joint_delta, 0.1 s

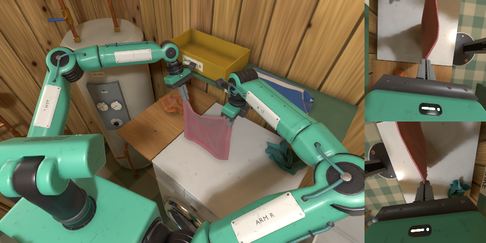R joints 138 42 -126 101 -56 81 -27, 563 -241 285, 2 6 -100, 96 -29 0, 3. L joints 122 15 -112 75 141 -74 118, 625 -23 290, -11 -36 -93, -93 37 -3, 2. Torso joints 587. Base. Camera 11 -306 899, 59 29 -75, 41 -91 -3

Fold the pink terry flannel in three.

R499501503501497502502497 L497502506501494499507498 B500500500
